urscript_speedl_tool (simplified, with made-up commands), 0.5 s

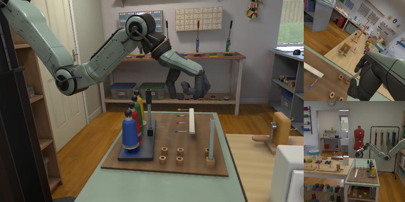R 105 215 641, 5 100 -1, 98 -5 -20, 12, tips 22 34 129, 23 79 131, 8 53 89, -14 48 80. Camera 1282, -1 31 95, 100 4 0

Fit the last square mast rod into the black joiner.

speedl(in_tool([-0.085, 0.127, 0.051, -0.04, 0.00, 0.06]), a=5)
rq_move(228)
set_thumb([0.000, 0.000, 0.000])
set_index([0.000, 0.000, 0.000])
set_middle([0.000, 0.000, 0.000])
set_ring([0.000, 0.000, 0.000])
